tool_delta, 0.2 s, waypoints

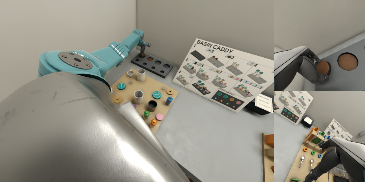R 535 336 -155, 1 100 0, 83 -1 56, 96, tips 15 -12 123, 21 106 124, 4 106 125. L 51 491 751, 0 100 -1, -29 -1 -96, 32, tips 15 -14 124, 15 -76 125, 6 -44 65. Base. Camera 537, 0 82 57, 100 0 0

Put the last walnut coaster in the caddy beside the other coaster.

R500500499 L500500500500500500485t501493500i501507499m500500500
